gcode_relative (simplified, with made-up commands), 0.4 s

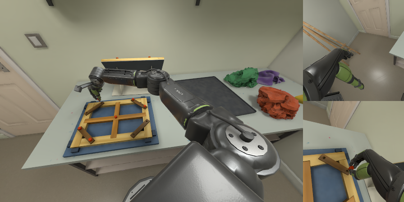R 678 -75 92, -1 -1 -100, 97 25 -1, 7, tips 15 36 124, 24 59 125, 6 58 125, -10 43 56, -22 41 51. L 299 450 421, 0 0 -100, -82 -57 0, 96, tips 15 12 123, 21 -106 124, 4 -106 125, -13 -107 122, -28 -104 102. Base. Head -38 45. Camera 86 -48 547, 55 -44 -71, -62 -78 0

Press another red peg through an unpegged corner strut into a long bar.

T1 G91 G1 X0.5 Y-0.5 Z-1.4 A0.0 B-0.4 C0.1 S0.0
